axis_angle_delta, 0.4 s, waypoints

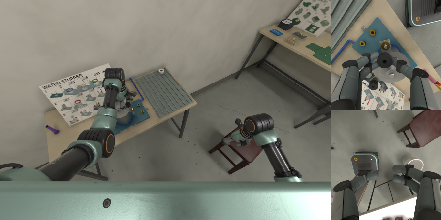R 351 -347 970, 1 0 -100, 7 -100 0, 26, tips 0 -22 130, 12 21 131, -12 21 131. L 591 232 983, 0 0 -100, -96 27 0, 24, tips 0 20 145, 12 -22 146, -12 -20 146. Base. Head 0 57. Camera 123 -1 1654, 54 0 -84, 0 -100 0

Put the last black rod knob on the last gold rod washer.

right position: 0.0 0.0 0.0; rotation: -0.74 -0.68 -0.01 0.1; gripper: 2.6; thumb: 0.0 -0.1 0.1; index: 0.0 0.0 0.0; middle: 0.0 0.0 0.0
left position: -0.2 -0.2 -0.1; gripper: 0.9; thumb: 0.0 -1.4 -0.5; index: 0.0 1.2 -0.4; middle: 0.0 1.1 -0.4
base: 0.0 0.0 0.0
